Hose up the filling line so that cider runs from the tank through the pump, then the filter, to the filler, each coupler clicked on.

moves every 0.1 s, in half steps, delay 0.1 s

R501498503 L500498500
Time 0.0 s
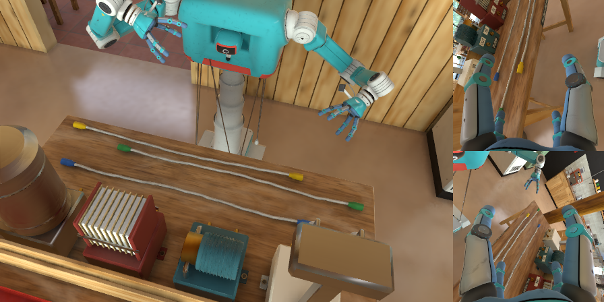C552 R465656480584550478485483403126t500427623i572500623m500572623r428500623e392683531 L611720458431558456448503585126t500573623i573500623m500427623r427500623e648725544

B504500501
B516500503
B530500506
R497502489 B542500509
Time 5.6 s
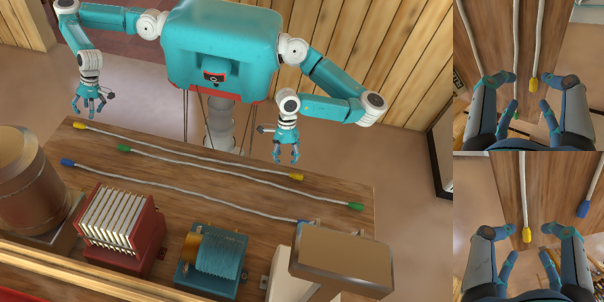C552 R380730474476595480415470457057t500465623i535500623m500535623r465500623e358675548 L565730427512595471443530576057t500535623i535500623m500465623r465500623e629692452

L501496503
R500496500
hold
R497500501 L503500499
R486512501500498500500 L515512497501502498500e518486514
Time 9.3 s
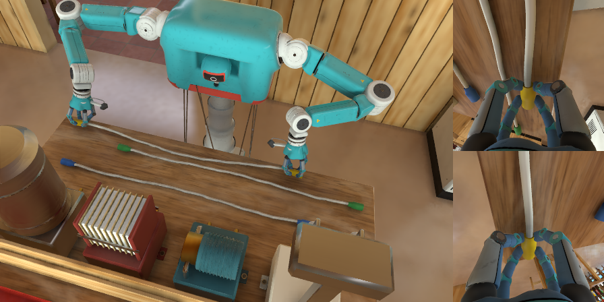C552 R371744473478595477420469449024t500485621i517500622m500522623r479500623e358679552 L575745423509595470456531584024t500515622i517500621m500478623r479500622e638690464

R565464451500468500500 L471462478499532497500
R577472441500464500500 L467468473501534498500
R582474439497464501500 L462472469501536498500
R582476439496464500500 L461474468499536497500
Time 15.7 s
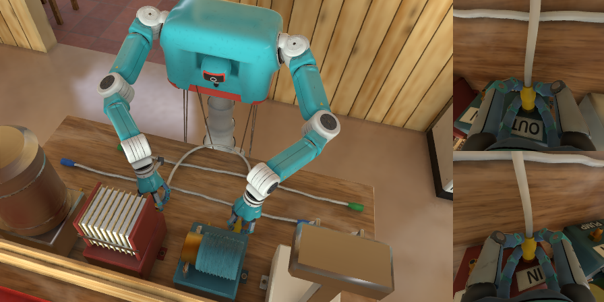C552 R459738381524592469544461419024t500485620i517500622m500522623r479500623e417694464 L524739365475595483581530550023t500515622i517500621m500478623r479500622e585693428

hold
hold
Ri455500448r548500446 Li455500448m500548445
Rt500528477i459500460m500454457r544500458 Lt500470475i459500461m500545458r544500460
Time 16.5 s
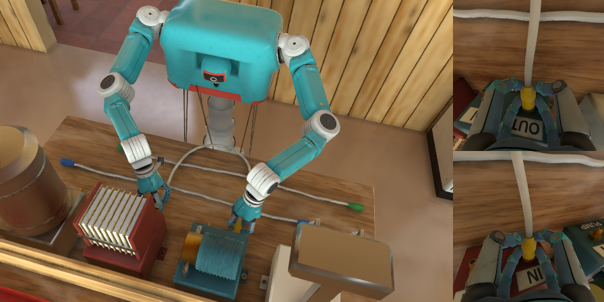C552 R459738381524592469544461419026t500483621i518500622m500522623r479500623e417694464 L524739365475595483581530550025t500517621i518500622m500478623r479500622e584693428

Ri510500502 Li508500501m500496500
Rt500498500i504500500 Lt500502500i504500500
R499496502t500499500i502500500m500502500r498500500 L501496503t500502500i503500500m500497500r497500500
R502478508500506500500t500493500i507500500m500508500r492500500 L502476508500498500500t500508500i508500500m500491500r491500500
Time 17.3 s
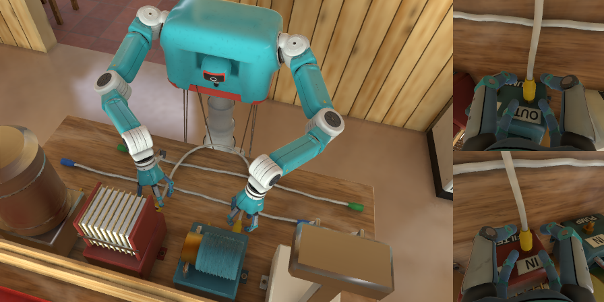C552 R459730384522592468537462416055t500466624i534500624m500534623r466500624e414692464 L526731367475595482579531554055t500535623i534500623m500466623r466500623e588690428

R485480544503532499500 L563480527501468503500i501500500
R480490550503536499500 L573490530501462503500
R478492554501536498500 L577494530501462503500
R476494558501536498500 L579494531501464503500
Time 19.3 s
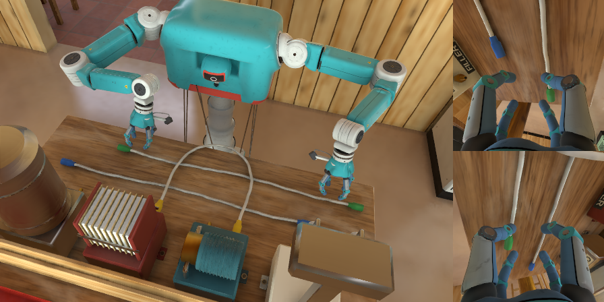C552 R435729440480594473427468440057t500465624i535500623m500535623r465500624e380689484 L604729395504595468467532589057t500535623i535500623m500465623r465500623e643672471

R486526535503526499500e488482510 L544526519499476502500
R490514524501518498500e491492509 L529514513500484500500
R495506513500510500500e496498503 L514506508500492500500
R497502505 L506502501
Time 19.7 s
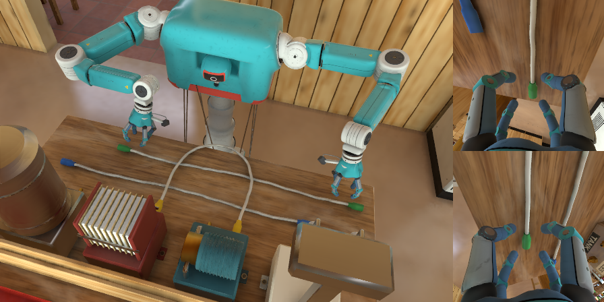C552 R432735447477595479416469455057t500465624i535500623m500535623r465500624e377685487 L614735399509595469451531582057t500535623i535500623m500465623r465500623e644667476

R499498502500502500500 L502500501
hold
hold
R502498501
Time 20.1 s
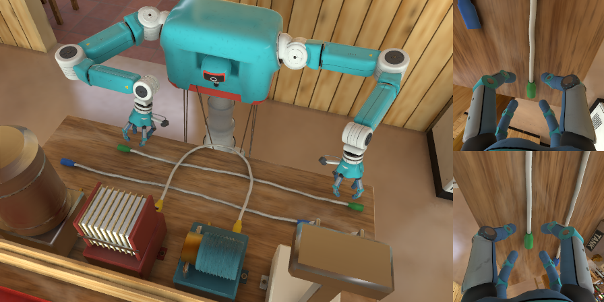C552 R431735448476595479415469457057t500465624i535500623m500535623r465500624e377685487 L614736399509595469450531581057t500535623i535500623m500465623r465500623e644667476

hold
R499498502 L502498501
R479506500 L516506495500498500500
R457518500 L537518486500496500500
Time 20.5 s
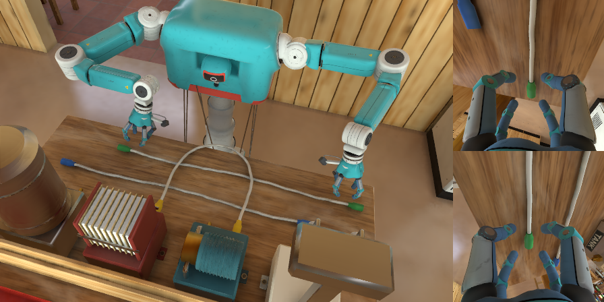C552 R431736448476595479415469457057t500465624i535500623m500535623r465500624e377685487 L615736399510595469450531581057t500535623i535500623m500465623r465500623e644667476

R448526500 L543526482500496500500
R448532500 L542530481500496500500
R461532497 L531532485
R478532499 L516532491
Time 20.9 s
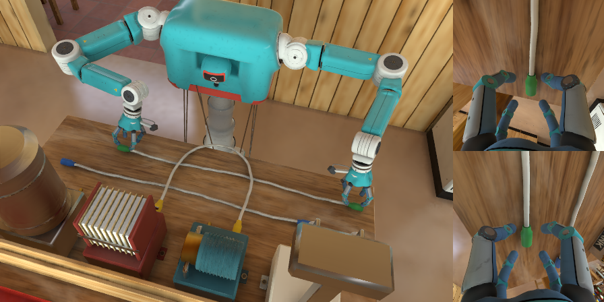C552 R421741447476595479415469457057t500465624i535500623m500535623r465500624e371686495 L623741395510595470448531579057t500535623i535500623m500465623r465500623e644671475

R489534499 L507532495
R494532499t500504500i497500500m500497500r503500500 L504530497t500497500i498500500m500502500r503500500
R498522499t500506500i494500500m500495500r506500500 L501522498t500495500i495500500m500505500r505500500
R500508500t500506500m500495500 Lt500495500r505500500
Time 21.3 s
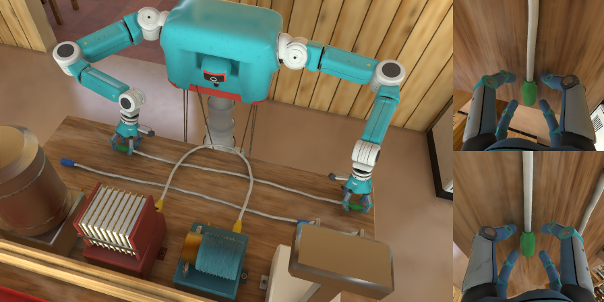C552 R418749447476595479415469457053t500468623i534500623m500534623r466500624e370690497 L625749393510595470448531579054t500533623i535500623m500466623r466500623e644677474

R499506502t500505500i494500500m500495500r506500500 L502504501t500495500i495500500m500505500r505500500
R499506502t500505500i494500500m500495500r506500500 L500504500t500496500i495500500m500505500r505500500
R499506502t500505500i494500500m500495500r506500500 L500506500t500496500i495500500m500505500r505500500
R498506499t500504501i494500500m500495500r506500500 Lt500496501i495500500m500505500r505500500
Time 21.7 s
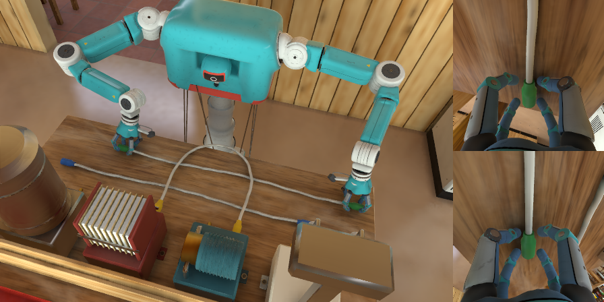C552 R418750447476595479415469457041t500475623i528500623m500529623r472500624e370690497 L625750394510595470447531579043t500527623i529500623m500471623r471500623e644678474

R498504499t500503501i494500500m500495500r506500500 Lt500497501i495500500m500505500r505500500
Rt500503501i494500500m500495500r506500500 L502504501t500497501i495500500m500505500r505500500
R499504502t500503501i494500500m500499500r501500500 Lt500496501i495500500m500505500r505500500
Rt500503499i492500497m500492497r509500496 Li495500500m500499500r500500499
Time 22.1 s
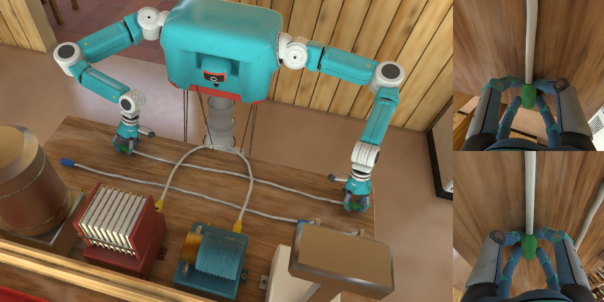C552 R418751447476595479415469457031t500481623i522500624m500525624r477500624e370691497 L625750394510595470448531579033t500521622i524500623m500475623r476500623e644678474

Rt500519488i469500479m500467480r533500479 Lt500501500i495500500m500500499r499500499
Rt500531474i455500456m500453458r546500456 Lt500497499i494500498m500508498r507500498
Rt500535467i453500445m500451447r548500446 Lt500480489i471500482m500533482r532500482
Rt500534469i454500447m500452448 L500502500t500467475i457500460m500547460r547500460
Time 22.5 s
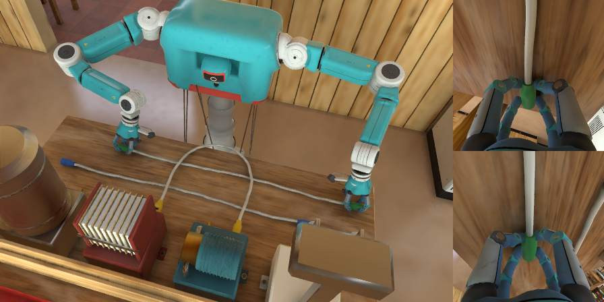C552 R418751447476595479415469457025t500484621i518500622m500523622r480500622e370691498 L625751394511595470448531579030t500519622i520500624m500475623r476500623e644678474

Rt500532471r546500448 Lt500463466i454500447m500548447r548500447
Li455500448m500548447
Lt500465468i456500450r548500447
hold
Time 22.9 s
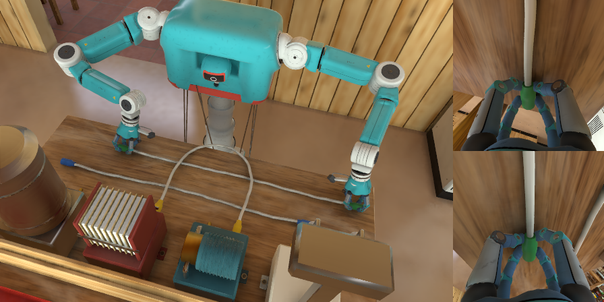C552 R418751447476595479415469457024t500486620i518500622m500523622r481500622e371691497 L625751393511595470448531579024t500516621i517500621m500478622r479500622e644678474

R500488500500494500500 L495490502502504501500t500466469
R500468500502484501500 L484466505500510500500
R497450501502476501500 L470442509500514500500
R495442504502470501500 L451434515500518500500
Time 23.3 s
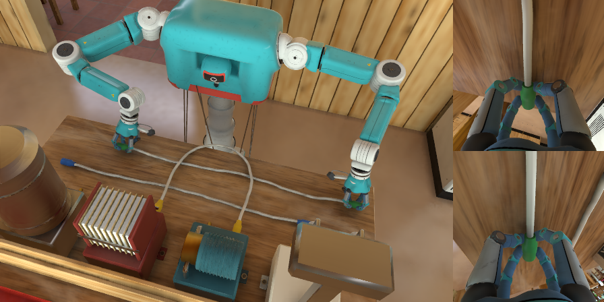C552 R417749447477595479418469452024t500486620i518500622m500523622r481500622e370689498 L624748394510595470450531581024t500515621i517500621m500478623r479500622e644676474

R496440503502468501500e485452515 L436440518499522502500
R494442503501468503500 L423454520500530500500
R489446503503468504500 L411466523498536499500
R485452503504468502500 L403474525498536499500
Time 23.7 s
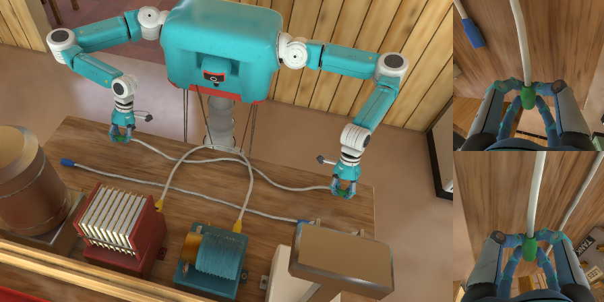C552 R416735447481595474434468432024t500486620i518500622m500523622r481500622e367679501 L608736398504595468468532589024t500515621i517500621m500478623r479500622e644670475

R483454498502468501500 L399474528500536500500
R481462490502470501500 L397476527500536500500
R479472480504470502500 L396476526498536499500
R482484474503470504500 L396478524498536499500
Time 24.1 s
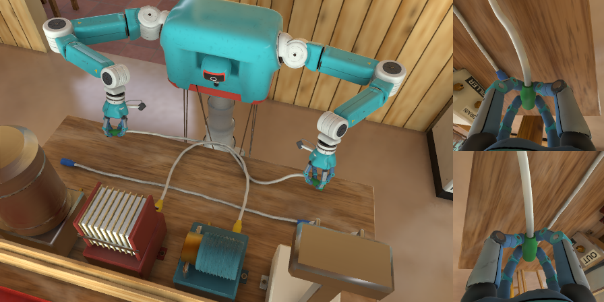C552 R412726446486595472452469418024t500486620i518500622m500523622r481500622e364673507 L586731404496594467494532594024t500515621i517500621m500478623r479500622e642674470

R485490474501470503500 L398480521500538500500e469536447
R486494472501470503500t500531473i454501448r546501449 L399482514500538500500e461534441
R486498467501468503500i454501448r546501449 L404482510498538499500
R486502463502468501500i454501447m500452447r546501448 L407486505498536499500
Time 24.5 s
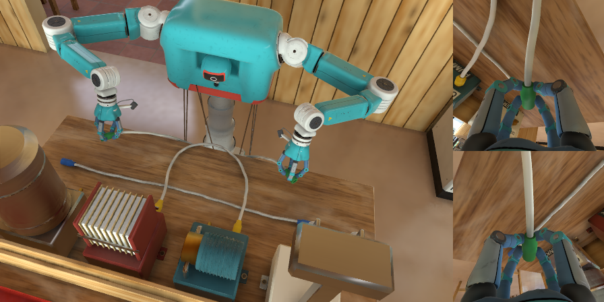C552 R409725440490595471470469410024t500486620i518500622m500523622r481500622e364671508 L566727407488594469518533593024t500515621i517500621m500478623r479500622e635682458

R487502461504468502500i454501447r546501448 L406488498500534500500
R486504458503468504500i454501447r546501448 L401492490500532500500t500466470m499548446r548500446
R484506458501468503500i454501447r546501448 L398496482498532499500
R484508458501468503500i454501447r546501448 L397500472498534499500
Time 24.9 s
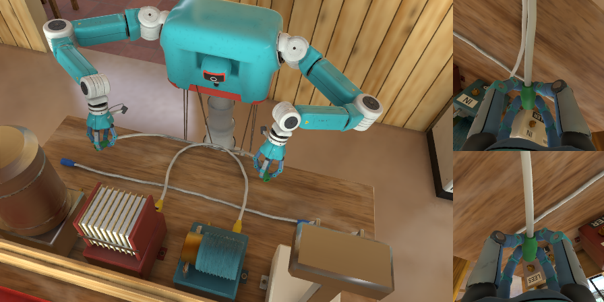C552 R406726430497596471497471404024t500486620i518500622m500523622r481500622e365673505 L542726407480594473544533583024t500516621i517500621m500478623r479500622e621689445

R485508460501468503500i454501447r546501448 L400504463498534499500
R489506465503468504500i454501447r546502448 L405508454498534499500
R488508467503468504500i454501447r546502448 L413512451498536499500
R488512464501472503500i454501447r546502448 L422516451498536499500
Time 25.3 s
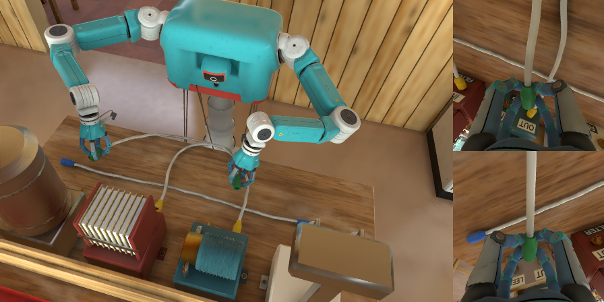C552 R403728421502596472520472406024t500486620i518500622m500523622r481500622e367675501 L520728398475594478564533569024t500516621i517500621m500478623r479500622e602693433

R488520462501474503500t500531474i454502447r546502449 L437522453498530499500
R489526460501474503500i454502447r546502449 L454528455500522500500
R489530465502474501500i454502447r546502449 L472532460500516500500
R492528473502478501500i454502447r546502449 L484532466498512499500t499466470i456499451m499548446r548499445
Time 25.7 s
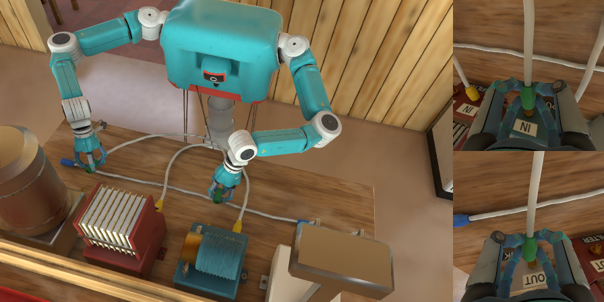C552 R400733414505596474537474411024t500486620i518500622m500523622r481500622e370678495 L508733389471594484577533555024t500516621i517500621m500478623r479500622e587694429

R494520481501484503500i454502447r546502449 L493526476498508499500t499466470i456499451m499548446r548499445
R498510490499490502500i454502446m500452446r546502448 L498514487t499466470i456499451m499548445r548499445
R500502496499494502500i454502446r546502448 L500504496499502502500t499466470i456499451m499548445r548499445
Ri454502446r546502448 L500498500t499466470i456499451m499548445r548499445
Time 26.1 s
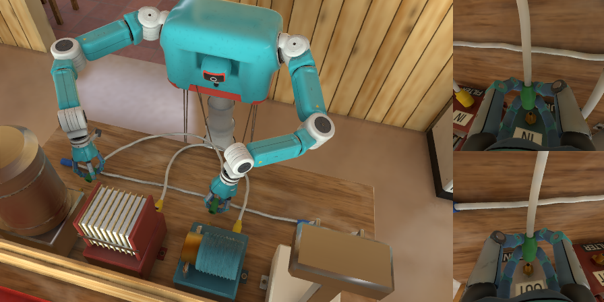C552 R399739409508597475549475417024t500486620i518500622m500523622r481500622e373682491 L505739383471594485580533550024t500516621i517500621m500478623r479500622e582696428

R500496500500500500500i454502447r546502449 Li456499451m499548445r548499445
Ri454502447r546502449 L501498503i456499451m499548445
Ri454502446r546502448 Li456499451m499548445
Ri454502446r546502448 Lt499466471i456499452m499548445r548499445
Rt500530475i454502446r546502448 Lt499466471i456499452m499548445
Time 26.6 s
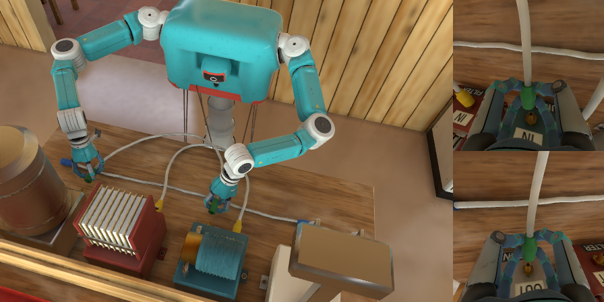C552 R399739408508597475549475417024t500486620i518500622m500523622r481500622e374682491 L505739382470594485580533550024t500516621i517500621m500478623r479500622e582697429

R497496496i454502446r546502448 L501496494t499466471i456499452m499548445
R493494483503498499500i454502446r546502448e513494484 L501496478498498499500t499466471i456499452m499548445r548499444
R492494473i454502446r546502449 L498496470t499466471i456499452m499548445r548499444
R491496475i454502446r546502448 L497496471t499466471i456499452m499548445r548499444
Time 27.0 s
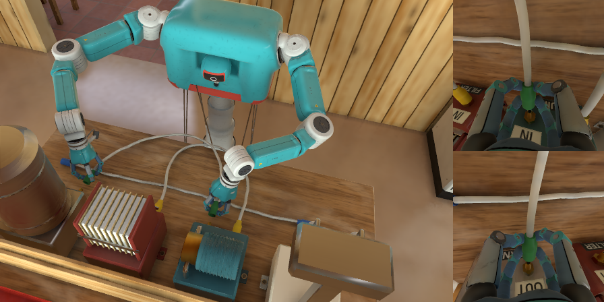C552 R398738406509597476550475417024t500486620i518500622m500523622r481500622e375681489 L505739379470594484580534550024t500516621i517500621m500478623r479500622e581696428

R494496481i454502446r546502449 L498496478t499466471i456499452m499548445r548499444
R496494486i454502446r546502449 L497494485t499467471i456499452m499548445r548499444
R498496487t500530476i454502446r546502449 L498496487t499467471i456499452m498548444r548499444
R497496489i454502446r546502449 L497496489t499467471i456499452m498548444
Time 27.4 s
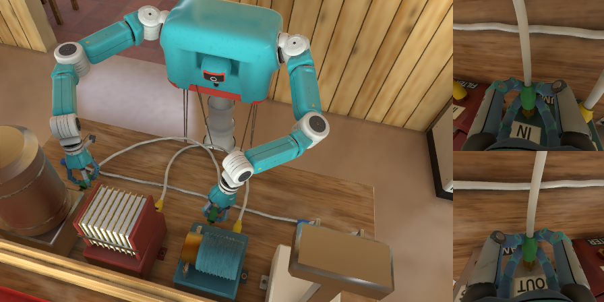C552 R397738401509597477550476417024t500486620i518500622m500523622r481500622e378682485 L505739374470594484580534550024t500516621i517500621m500478622r479500622e577695428

R498496490i454502446r546502449 L497498489t499467471i456499452m498548444r548499443
R498496490i454502446r546502449 L497496489t499467471i456499452m498548444r548499443
R498496492i454502446r546502449 L499498493t499467471i456499452m498548444r548499443
Ri454502446m500452445r546502449 Lt499467471i456499452m498548444r548499443
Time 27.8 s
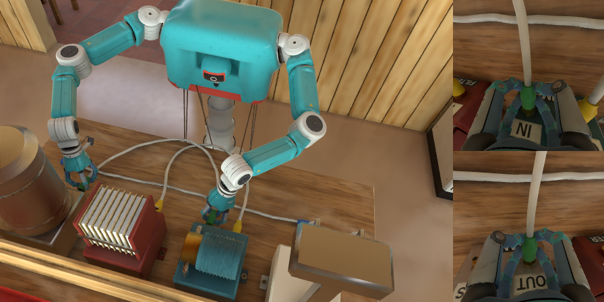C552 R396738399509597477550475417024t500486620i518500622m500523622r481500622e380682483 L504739372470594484580534550024t500516621i517500621m500478622r479500622e574694427

Ri454502446r546502449 Lt499467471i456499452m498548445r548499443
Ri454502446r546502449 Lt499467472i456499453m498548445r548499443
Ri454502446r546502449 Lt499467472i456499453m498548445r548499443
R499496497i454502446r546502449 L500498496t499467472i456499453m498548445r548499443
R499496493i454502446r546503449 L498498490t499467472i456499453m498548445r548499443
R498496487t500529477i454502446r546503449 L499498486t499467472i456499453m498548445r548499443
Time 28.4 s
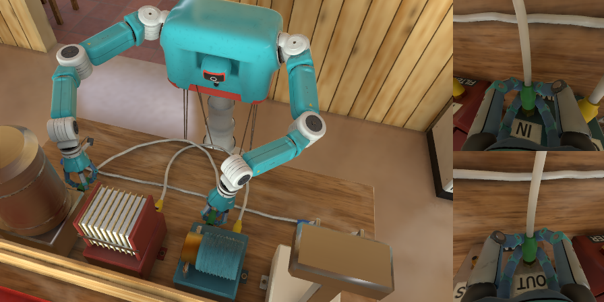C552 R396738399509597477550476417024t500486620i518500622m500523622r481500622e381682483 L504739372470594484580534550024t500516621i517500621m500478622r479500622e574694427

R496496482i454502446r546503449 L498498483t499467472i456499453m498548445r548499443
R494496481i454502445r546503449 L498498483t499467472i456499453m498548445r548499442
R494496481i454502445r546503449 L497498480t499467472i456499453m498548445r548499445
R493496478497500501500i454502445r546503449 L496498478t499467472i456499453m498548445r548499445
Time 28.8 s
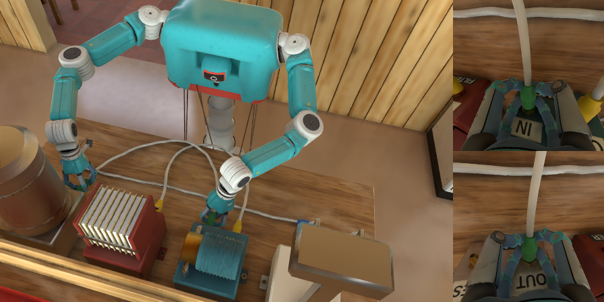C552 R396738397509597477550476417024t500486620i518500622m500523622r481500622e383682480 L503739370470594485580533550024t500516621i517500621m500478622r479500622e571693427

R494496477t500532470i454500447m500452448r546500447 L495498475497498501500t500465468i456500449m500548447r548500447
R493496478 L496498478
R494496481497500501500 L496498478
R493496478 L495498475
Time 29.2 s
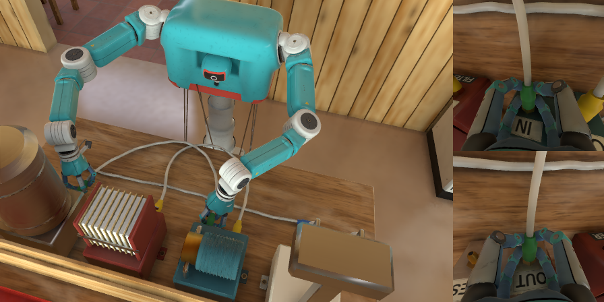C552 R395738396509597477550476417024t500486620i518500622m500523622r481500622e385683479 L503739369471594485580533550024t500516621i517500621m500478622r479500622e569693427

hold
hold
R496496486 L497498485
R498496495 L499498493
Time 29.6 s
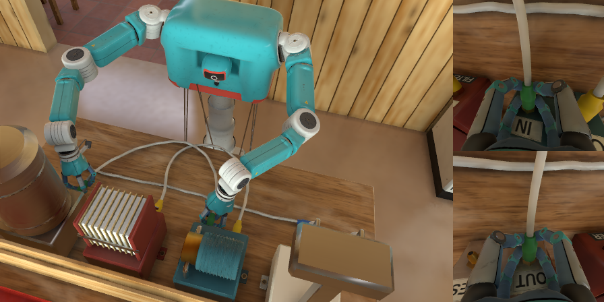C552 R395738396509597478551476417024t500486620i518500622m500523622r481500622e385683478 L503739369471594485580533551024t500516621i517500621m500478622r479500622e568693427

R499496502 L502498501
R501496507 L503498506
R502496508
L503498506
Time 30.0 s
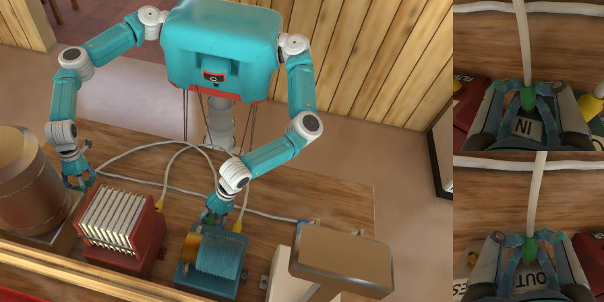C552 R395738396509597476550475417024t500486620i518500622m500523622r481500622e383682481 L503739369470594483579534551024t500515621i517500621m500478622r479500622e572694427

hold
hold
R501494503500500500500 L501496503500500500500
hold
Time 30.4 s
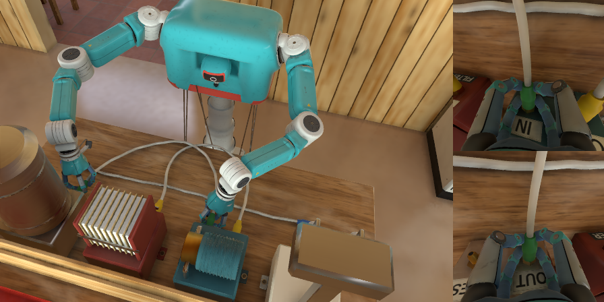C552 R395738396508597476550475417024t500486620i518500622m500523622r481500622e382682481 L503739369470594483579534550024t500515621i517500621m500478622r479500622e572694427

hold
hold
R501496503 L501496503
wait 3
Rt500525482i461500467m500459468r539500467 Lt500473480i462500468m500541467r541500467
Rt500508496i486500494m500485494r514500494 Lt500491496i486500494m500515494r515500494
Rt500499500i501500500m500501500r499500500 Lt500501500i501500500m500499500r499500500
